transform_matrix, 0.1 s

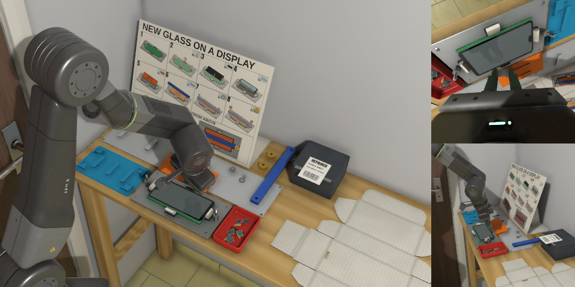R 388 -320 56, 36 1 -93, 68 68 27, 23. Camera -493 -339 1051, 72 -3 -69, -2 -100 2
matrix: -0.641 0.676 0.364 0.388 0.729 0.684 0.015 -0.320 -0.239 0.275 -0.931 0.056; gripper: 0.023

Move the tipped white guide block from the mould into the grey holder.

matrix: -0.558 0.738 0.380 0.387 0.818 0.565 0.103 -0.334 -0.139 0.368 -0.919 0.056; gripper: 0.000
